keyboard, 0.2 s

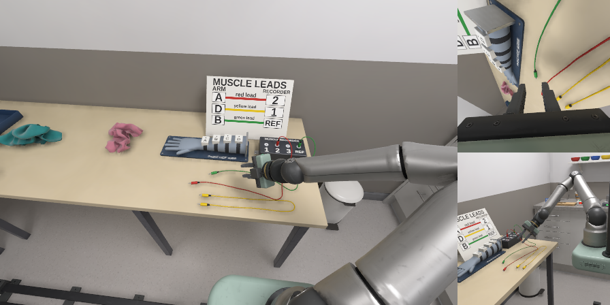R 64 604 467, -58 64 50, 17 70 -69, 28. Base. Head 6 47. Camera 717, 0 73 68, 100 0 0

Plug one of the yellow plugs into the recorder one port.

> a16 f3 s10 k6 j4 x5
